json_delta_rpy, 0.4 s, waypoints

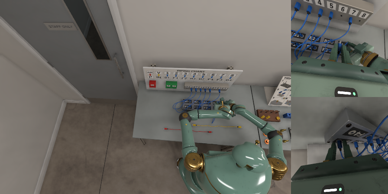R 612 -68 45, 53 51 -68, -69 72 0, 22. L 554 -11 176, 68 -1 -74, -2 -100 0, 13. Base. Camera 3 442 1520, 39 11 -91, 8 -99 -8

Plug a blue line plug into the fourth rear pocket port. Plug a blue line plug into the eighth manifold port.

{"right": {"position": {"x": -0.8, "y": -1.9, "z": 0.2}}, "left": {"position": {"x": 56.1, "y": -61.0, "z": -13.2}, "rotation": {"roll": -13.1, "pitch": 0.4, "yaw": -0.4}, "grip": 0.00}, "base": {"forward": -0.1, "left": -0.1, "turn_left": 0.0}}
